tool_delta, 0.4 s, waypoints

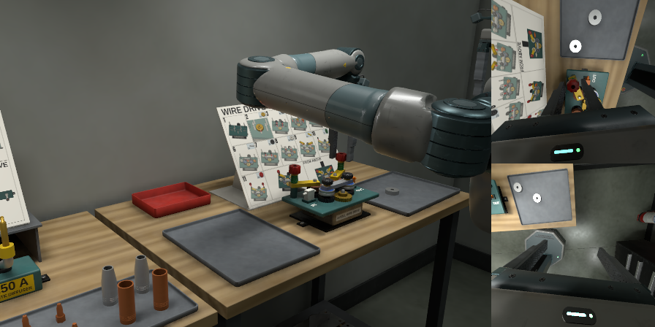R 699 178 1334, 0 100 0, 89 0 46, 128. L 271 357 1281, 0 100 0, 79 0 -61, 41. Base. Camera 499, 0 29 96, 100 -1 0

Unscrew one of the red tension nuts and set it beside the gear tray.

R500500500500500500500 L500500500500500494460 B500500500
